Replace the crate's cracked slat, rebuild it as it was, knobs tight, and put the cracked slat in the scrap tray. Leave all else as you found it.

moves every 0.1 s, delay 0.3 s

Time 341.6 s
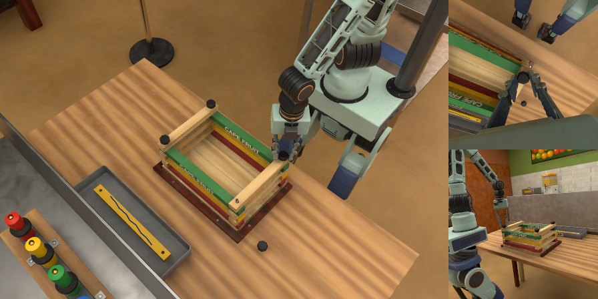C555 R541744420500600500600500497030e588607453

R500500500500500500511
hold
hold
hold
R500500500500498500500
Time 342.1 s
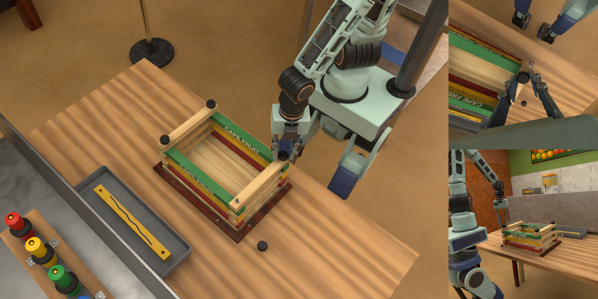C555 R541744420500600500600500497041e588607453

R500500500500480499500
R501501500500458500500
R501501500500446500500
R501500500500443500500
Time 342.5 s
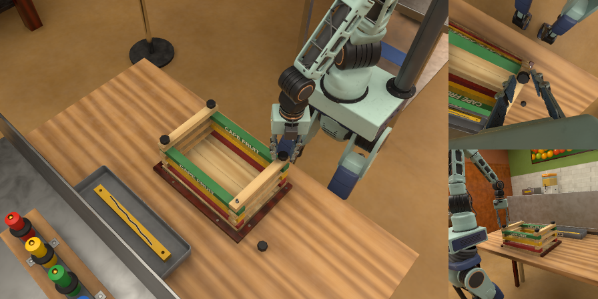C555 R541744420500600500600500509041e588607453

R499499499499443500500
R499500500499443500500
R500500500500443500500
R500500500500443500500
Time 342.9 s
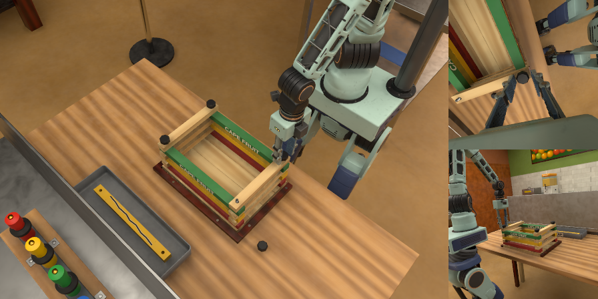C555 R541744420501600500561500580041e585607455

R500500500500442500500
R500500500499442500500
R500500500499443500500
R500500500500443501500
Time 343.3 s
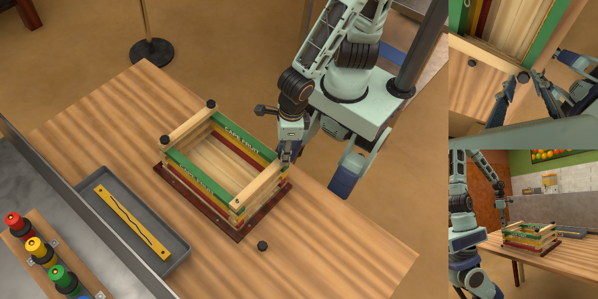C555 R541744420501600500480500598041e584607457

R500500500500443501500
R500500500500443500500
R499500500500442500500
R500500500500442500500
